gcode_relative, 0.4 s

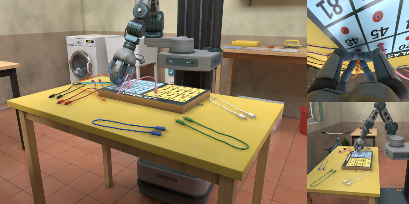R 467 -166 62, 38 -21 -90, 90 31 31, 10, tips 0 -12 154, 13 0 154, 0 17 156, -18 0 156. Base. Camera 1471 548 349, -85 -44 -31, -46 89 -1

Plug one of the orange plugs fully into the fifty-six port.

G91 G1 X-2.9 Y1.5 Z-2.6 A1.1 B2.7 C0.0 S0.0
M100 (thumb) 0.0 -1.0 -0.2
